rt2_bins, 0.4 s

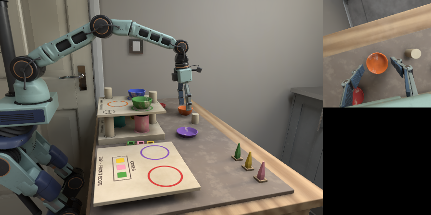R 723 -94 65, 14 -1 -99, -4 -100 0, 93. Base. Camera 317 -1043 366, 27 91 -30, 96 -28 2

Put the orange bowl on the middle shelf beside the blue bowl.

0 130 128 116 128 128 128 83 128 128 128
